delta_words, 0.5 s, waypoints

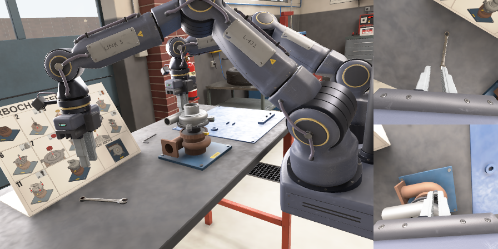R -36 257 926, 0 100 -1, 70 0 71, 8. L -263 256 579, 0 100 1, 21 -1 98, 22. Base. Camera 394, -3 32 95, 100 10 0

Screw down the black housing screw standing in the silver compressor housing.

R right 4 down 1 away 2 cw 46 open 15 L right 0 B500500500
